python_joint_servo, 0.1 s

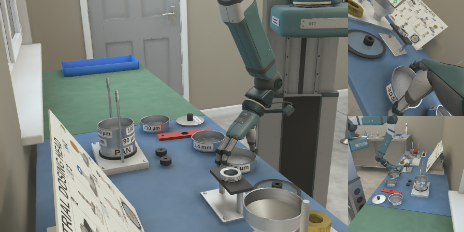R joints 49 79 132 -71 0, 279 -230 18, 4 -5 -100, 65 -76 7, 96, tips 16 -14 122, 21 115 118, 4 106 125. Torso joints 830. Base. Camera 1243 -325 494, -94 -8 -33, -7 100 -4
arm.servo_j([0.858, 1.377, 2.301, -1.248, 0.005])
arm.gripper.move(0.096)
arm.move_thumb(0.016, -0.014, 0.122)
arm.move_index(0.021, 0.115, 0.118)
arm.move_middle(0.004, 0.106, 0.125)
torso.move(0.830)
base.move(0.000, 0.000, 0.000)

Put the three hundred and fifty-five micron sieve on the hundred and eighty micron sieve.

arm.servo_j([0.856, 1.377, 2.300, -1.246, 0.006])
arm.gripper.move(0.085)
arm.move_thumb(0.016, 0.006, 0.125)
arm.move_index(0.020, 0.095, 0.126)
arm.move_middle(0.004, 0.100, 0.126)
